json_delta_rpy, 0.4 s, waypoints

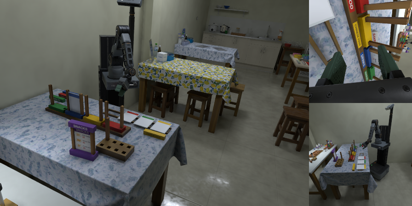R 500 -60 191, 53 -55 -64, 46 -44 77, 61. Base. Camera 2018 -390 839, -84 35 -42, 34 94 8

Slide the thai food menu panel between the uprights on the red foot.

{"arm": {"position": {"x": 5.0, "y": 114.1, "z": -87.4}, "rotation": {"roll": -15.7, "pitch": -15.4, "yaw": 2.0}}}
